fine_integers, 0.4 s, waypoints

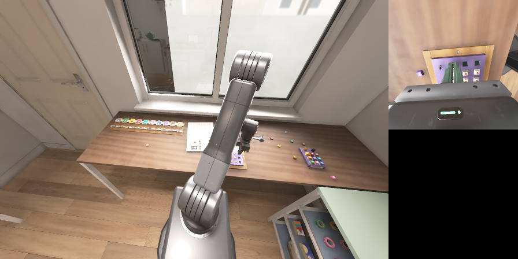R 443 -241 40, 0 0 -100, -100 1 0, 3. Base. Camera -87 7 739, 71 7 -70, 10 -100 0
44341,-24139,3981,22123,-22300,13,288,0,0,0

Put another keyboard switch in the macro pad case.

44284,-24028,2277,22129,-22306,5,0,12,-9,1
